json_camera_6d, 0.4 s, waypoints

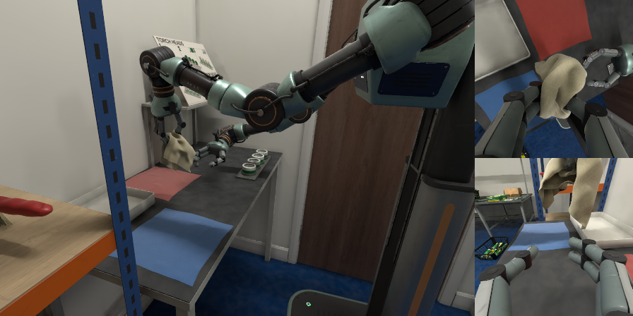R -121 17 939, -37 51 -78, -93 -16 34, 44, tips 0 -31 145, 12 30 146, -12 30 147. L -203 -59 801, 1 82 57, 72 -40 56, 0, tips 0 9 146, 12 -8 148, -12 -6 147. Base. Camera 1216, 3 -94 -34
{"right": {"position": [-0.121, 0.017, 0.939], "rotation": [-0.051, -0.847, -0.530, -0.926, -0.159, 0.343], "gripper": 0.044, "thumb": [0.000, -0.031, 0.145], "index": [0.012, 0.030, 0.146], "middle": [-0.012, 0.030, 0.147]}, "left": {"position": [-0.203, -0.059, 0.801], "rotation": [-0.689, -0.407, 0.600, 0.725, -0.401, 0.561], "gripper": 0.000, "thumb": [0.000, 0.009, 0.146], "index": [0.012, -0.008, 0.148], "middle": [-0.012, -0.006, 0.147]}, "base": [0.000, 0.000, 0.000]}

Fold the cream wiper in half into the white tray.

{"right": {"position": [-0.120, 0.016, 0.936], "rotation": [-0.044, -0.861, -0.507, -0.924, -0.158, 0.349], "gripper": 0.044, "thumb": [0.000, -0.031, 0.145], "index": [0.012, 0.030, 0.146], "middle": [-0.012, 0.030, 0.147]}, "left": {"position": [-0.203, -0.063, 0.805], "rotation": [-0.817, -0.340, 0.466, 0.577, -0.487, 0.656], "gripper": 0.000, "thumb": [0.000, -0.023, 0.125], "index": [0.012, 0.019, 0.133], "middle": [-0.012, 0.018, 0.133]}, "base": [0.000, 0.000, 0.000]}
